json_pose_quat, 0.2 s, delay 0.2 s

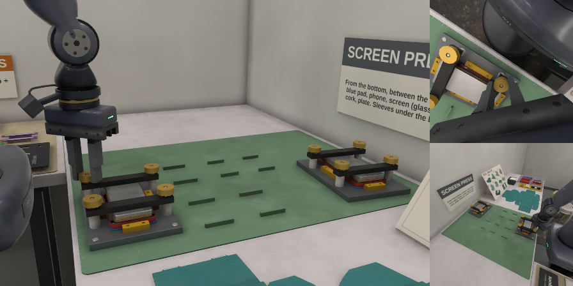R 268 18 61, 0 0 -100, -76 65 0, 27. Base. Camera 236 -635 320, 37 88 -31, 92 -38 1
{"arm": {"position": [0.268, 0.018, 0.061], "rotation": [0.002, -0.421, 0.907, 0.000], "gripper": 0.027}, "base": [0.000, 0.000, 0.000]}

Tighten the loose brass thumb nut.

{"arm": {"rotation": [0.002, -0.376, 0.927, 0.000], "gripper": 0.042}}
